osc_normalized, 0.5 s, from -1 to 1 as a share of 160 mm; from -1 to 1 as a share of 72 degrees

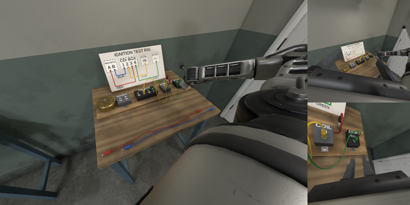R 388 -572 122, 42 -60 -68, -16 -79 59, 22. L 279 92 546, 60 -78 -18, -80 -58 -17, 110. Base. Head -40 45. Camera 102 -52 500, 54 -46 -71, -65 -76 0

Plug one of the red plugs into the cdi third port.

[-0.319, 0.229, -0.047, -0.175, 0.359, 0.169, 0.60, 0.000, 0.000, 0.000, 0.000, 0.000, 0.000, -1.00, 0.000, 0.000, 0.000, 0.000, 0.000]
